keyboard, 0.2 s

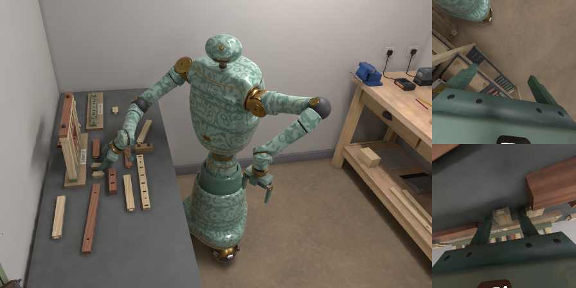R -484 1163 1339, -64 77 -7, 10 0 -99, 54. L 249 1093 1124, 0 100 0, 76 0 -65, 110. Base. Camera 2021, 4 60 80, 100 -7 0

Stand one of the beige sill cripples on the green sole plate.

R> x32
